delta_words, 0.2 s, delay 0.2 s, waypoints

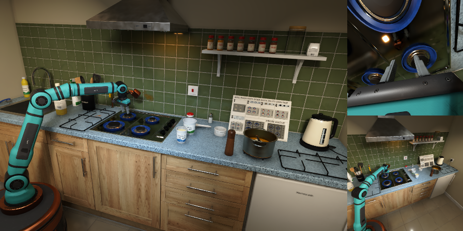R -383 641 1746, 8 97 21, -84 -4 54, 47. Base. Camera 720, 1 36 93, 100 -3 0

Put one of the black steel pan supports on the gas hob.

R left 144 up 16 near 9 tipnear 5 cw 14 tipleft 4 B500501500
